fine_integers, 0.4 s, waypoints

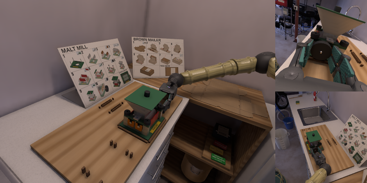R 688 -241 975, 2 98 -19, 100 -3 -1, 53. Base. Camera 519 312 1363, 40 -77 -50, -86 -50 9
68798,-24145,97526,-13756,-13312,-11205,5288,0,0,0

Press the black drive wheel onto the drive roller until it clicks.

68659,-24837,97508,-13728,-13344,-11173,4330,5,0,15
